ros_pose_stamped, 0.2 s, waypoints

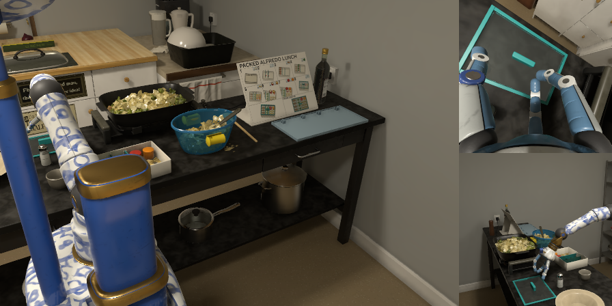R 803 -25 932, 60 -2 -80, -4 -100 0, 56, tips 0 -88 145, 8 5 147, -9 5 147. Base. Camera -855 180 1690, 73 -47 -50, -53 -85 2
pose: {position: {x: 0.8035, y: -0.0252, z: 0.9325}, orientation: {x: 0.948, y: -0.018, z: 0.317, w: 0.005}}
gripper: {position: 0.0560}
thumb: {thumb_x: 0.0000, thumb_y: -0.0878, thumb_z: 0.1447}
index: {index_x: 0.0085, index_y: 0.0050, index_z: 0.1466}
middle: {middle_x: -0.0091, middle_y: 0.0049, middle_z: 0.1468}
base: {forward: 0.0000, left: 0.0000, turn_left: 0.000}

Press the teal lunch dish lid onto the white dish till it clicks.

pose: {position: {x: 0.8273, y: -0.0372, z: 0.9121}, orientation: {x: 0.944, y: -0.017, z: 0.328, w: 0.005}}
gripper: {position: 0.0558}
index: {index_x: 0.0088, index_y: 0.0045, index_z: 0.1464}
middle: {middle_x: -0.0089, middle_y: 0.0048, middle_z: 0.1467}
base: {forward: 0.0000, left: 0.0001, turn_left: 0.000}
